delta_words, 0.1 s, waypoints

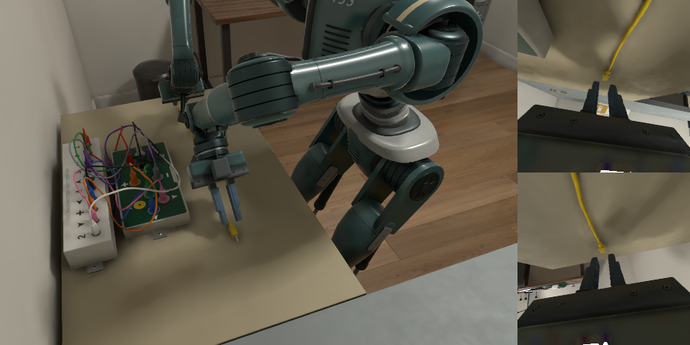R -226 595 1042, -24 71 67, -94 1 -34, 18. L -58 596 583, 27 70 -66, 92 0 38, 18. Base. Camera 634, 0 64 77, 100 1 0

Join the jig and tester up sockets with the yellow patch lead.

R right 1 down 23 tipaway 0 L down 23 away 1 tipaway 0 B500500500
